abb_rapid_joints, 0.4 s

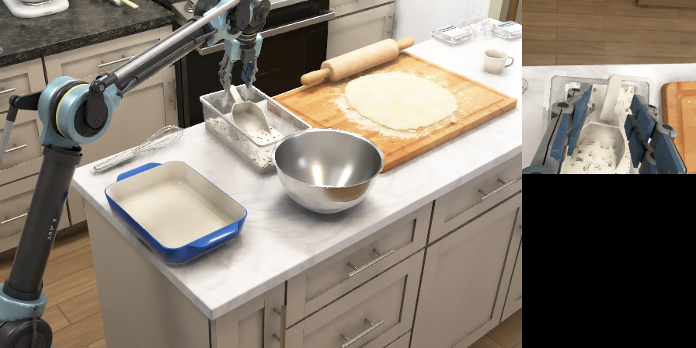R joints 31 29 80 19 81 114, 1002 -357 151, 29 19 -94, 54 -84 0, 51. Camera -743 -671 1005, 83 12 -55, 14 -99 1
MoveAbsJ [31.3,29.2,80.2,19.0,80.7,114.4], vmax, fine, tool0;
g_MoveTo 50.6;

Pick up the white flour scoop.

MoveAbsJ [31.0,29.5,86.8,19.0,80.8,114.3], vmax, fine, tool0;
g_MoveTo 36.8;
